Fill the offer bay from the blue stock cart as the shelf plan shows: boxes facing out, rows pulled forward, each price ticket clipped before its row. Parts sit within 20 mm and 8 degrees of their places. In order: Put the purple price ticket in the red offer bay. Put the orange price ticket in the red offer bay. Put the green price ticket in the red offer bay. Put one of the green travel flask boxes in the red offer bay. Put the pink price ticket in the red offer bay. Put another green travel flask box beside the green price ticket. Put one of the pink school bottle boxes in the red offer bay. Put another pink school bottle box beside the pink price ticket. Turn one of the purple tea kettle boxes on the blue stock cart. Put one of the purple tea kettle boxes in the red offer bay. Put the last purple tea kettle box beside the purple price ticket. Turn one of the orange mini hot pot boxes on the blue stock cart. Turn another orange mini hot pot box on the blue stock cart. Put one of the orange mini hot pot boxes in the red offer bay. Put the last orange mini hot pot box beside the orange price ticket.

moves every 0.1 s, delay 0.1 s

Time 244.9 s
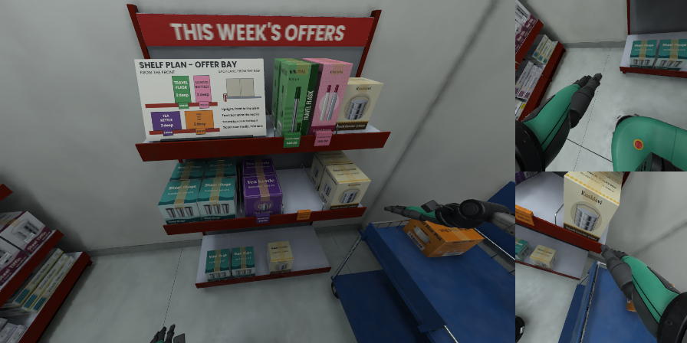C538 R627633335482597486508515599028t555604574i526641600m504653602r483645597l460623585e627560238 L435703267531595497571474435029t556396575i526357597m504347602r482355597l460377585e393587221 E500536

B542464491
B545461490
B545459489
B544461489
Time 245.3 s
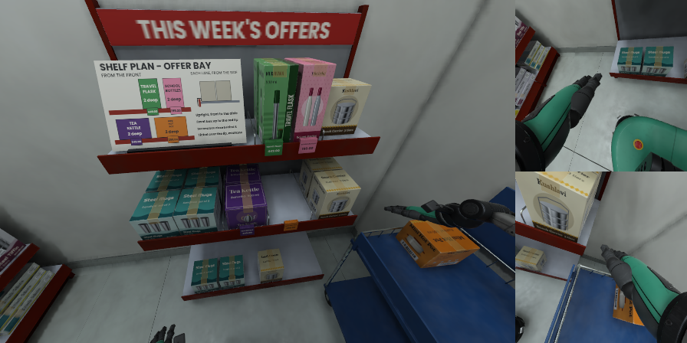C538 R626634334482597486508516598028t555604574i526641600m504653602r483645597l460623585e626560237 L435702266531595496571474435029t556396575i526357597m504347602r482355597l460377585e391587220 E500536

B540464490
B535469492
L499500499 B528475493
B519483496
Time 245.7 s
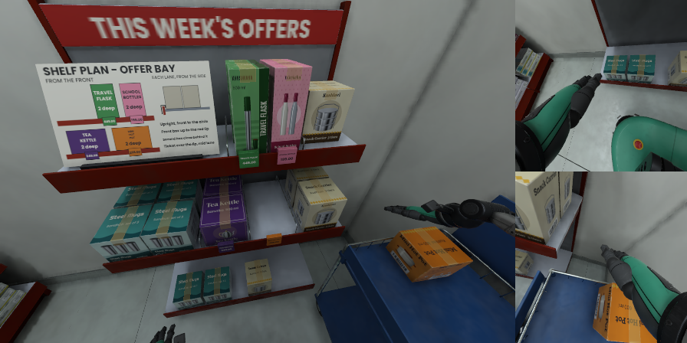C538 R626635334482597485508516598028t555604574i526641600m504653602r483645597l460623585e625560236 L434702265531595496571474435029t556396575i526357597m504347602r482355597l460377585e391587219 E500536

B509492498
hold
hold
hold
